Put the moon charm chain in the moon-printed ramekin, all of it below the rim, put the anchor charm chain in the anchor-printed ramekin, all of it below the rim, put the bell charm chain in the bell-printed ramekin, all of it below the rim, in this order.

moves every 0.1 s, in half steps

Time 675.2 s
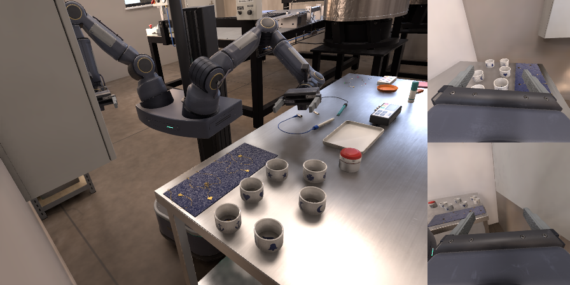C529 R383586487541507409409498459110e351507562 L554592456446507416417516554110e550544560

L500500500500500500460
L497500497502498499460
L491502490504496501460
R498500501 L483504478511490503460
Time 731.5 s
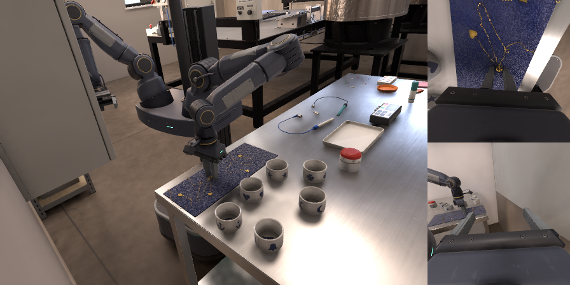C529 R383586487541507409409498459110e351507562 L484636436500600501422500563020e550548464

hold
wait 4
L501500502498500501497
hold
hold
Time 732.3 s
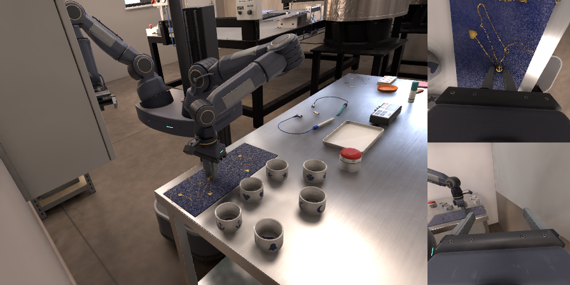C529 R383586487541507409409498459110e351507562 L484636436500600500423500563020e551548464

L501500502500500500497
hold
L501500502500500500497
hold
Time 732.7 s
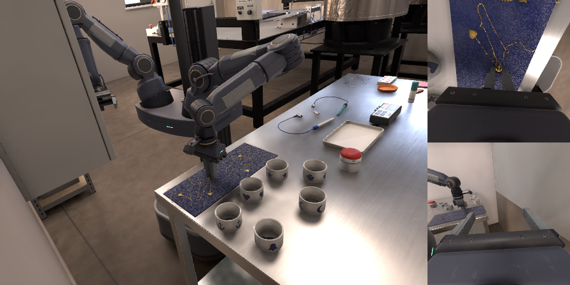C529 R383586487541507409409498459110e351507562 L484636436500600500423500563014e551548464

hold
hold
hold
L501498502503494497500
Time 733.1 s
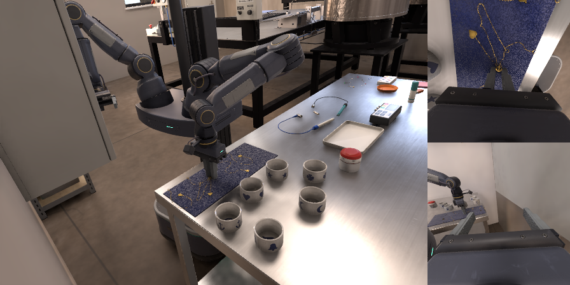C529 R383586487541507409409498459110e351507562 L484636436500600500423500563014e551548464

L501496502505486495500
L498494501511476493500
L499492502514470492500
L499494502520468488500
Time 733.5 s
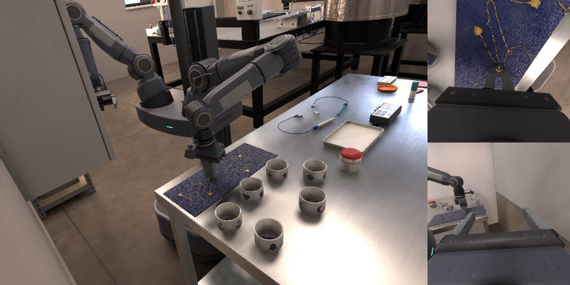C529 R383586487541507409409498459110e351507562 L484636436504600507414500551014e548547461

L501494502523468487500
L499492502528474488500
L501490502532478487500
L499490502534486487500
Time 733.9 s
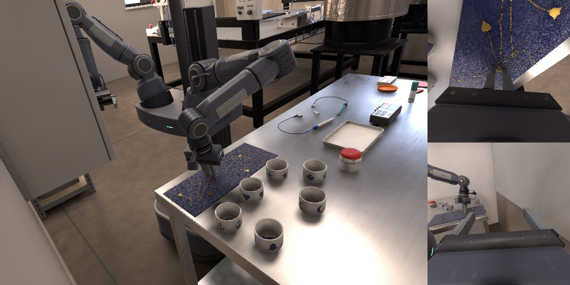C529 R383586487541507409409498459110e351507562 L484634436510595530405500532014e542549454

L499492502536490488500
L501492504538494487500
L502494506538498487500
L502494506532500489500
